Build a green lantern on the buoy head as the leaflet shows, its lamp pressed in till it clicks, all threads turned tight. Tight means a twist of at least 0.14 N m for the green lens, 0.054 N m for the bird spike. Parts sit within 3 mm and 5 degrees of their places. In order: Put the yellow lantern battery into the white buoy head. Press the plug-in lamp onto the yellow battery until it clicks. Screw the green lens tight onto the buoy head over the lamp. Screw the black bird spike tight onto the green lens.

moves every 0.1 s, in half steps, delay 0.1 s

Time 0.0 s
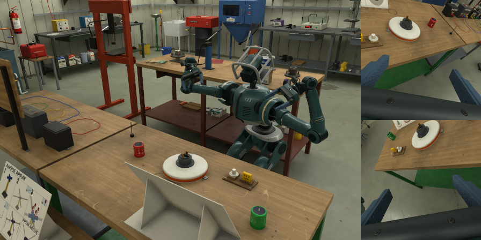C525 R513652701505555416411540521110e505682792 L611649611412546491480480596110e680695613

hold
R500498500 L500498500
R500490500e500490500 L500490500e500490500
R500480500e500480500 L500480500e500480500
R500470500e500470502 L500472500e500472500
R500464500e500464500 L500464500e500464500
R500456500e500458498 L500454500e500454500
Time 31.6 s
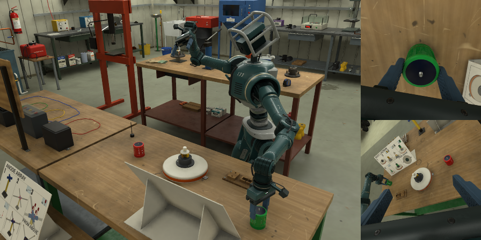C525 R494593685470555422428540556110e525623771 L569708474500600500419500441058e609649537

L469456546
L456456567
L447460577500500500500
L443462582
L441462584
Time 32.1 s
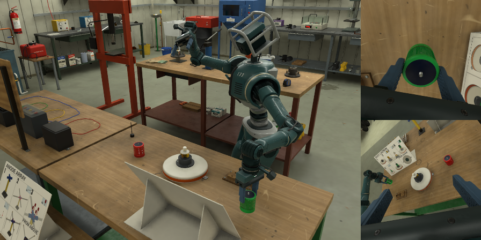C525 R494593685470555422428540556110e525623771 L559697487500600499419500441058e614652538

L439464586
L439466584
L441468584
L439468586
L437468586502502502500
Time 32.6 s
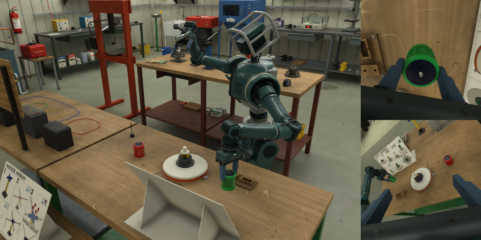C525 R494593685470555422428540556110e525623771 L543688510501600499419500441058e611648537

L437468586
L439470586
L441470584
L441472584502500500500
L439472586e431416524
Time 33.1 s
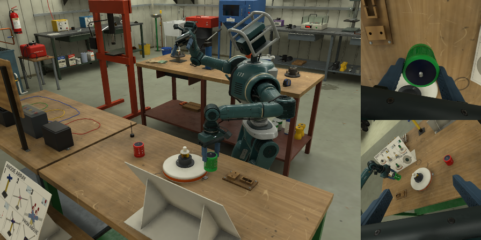C525 R494593685470555422428540556110e525623771 L526680533500600499419500442058e601619536

L439474586e432436528
L439476586e428442534
L439476584e430452536
L444480576
L450486565
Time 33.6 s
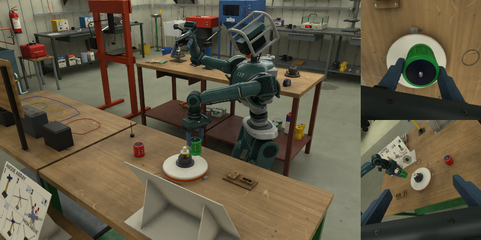C525 R494593685470555422428540556110e525623771 L509673557501600500419500442058e581601544

L459494553
L469498544
L478506531500502500500
L487510517
L494508506
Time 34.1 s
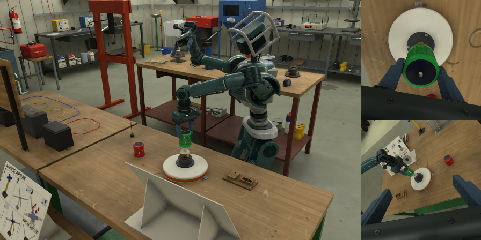C525 R494593685470555422428540556110e525623771 L500672570500600500418500442058e569595552

hold
L500500500
hold
hold
L502520496
L504540494
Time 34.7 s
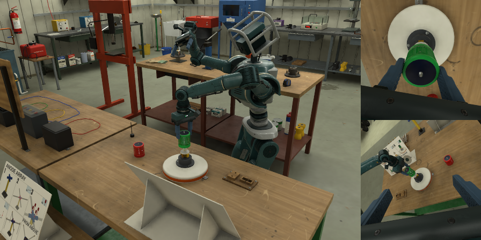C525 R494593685470555422428540556110e525623771 L498674571500600500418500443058e567595553

L504546496
L502542498e494520492
L500534500
L500528500
L500522500
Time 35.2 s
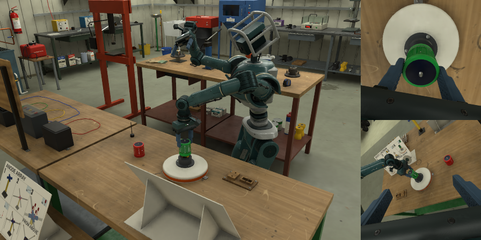C525 R494593685470555422428540556110e525623771 L499684570501600500418500443058e565600551

L500514500502506502500
L500506500502544502500
L500502500500584500500
L500502500500602500500
L500502500500604500500e503520490
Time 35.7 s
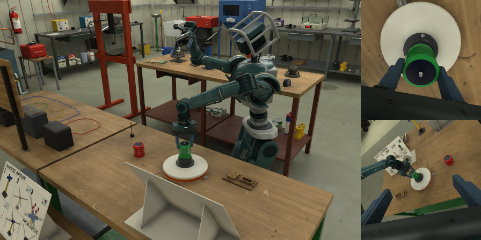C525 R494593685470555422428540556110e525623771 L499687570500600500402500482058e565602550

L500502500498606500500
L500502500498604500500
L500502500500606500500
L500502500500606500500e500500500
L500502500500604502500
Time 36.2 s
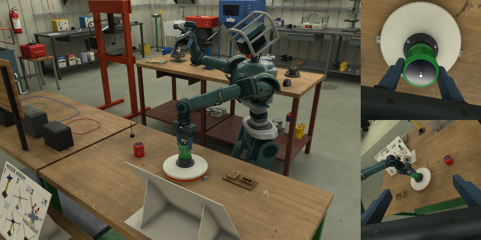C525 R494593685470555422428540556110e525623771 L499688570500600500425500566058e565606549

L500502500500604502500
L500502500500604502500e500496502
L500502500500606502500
L500502500500606502500
L500502500500604502500e500498500
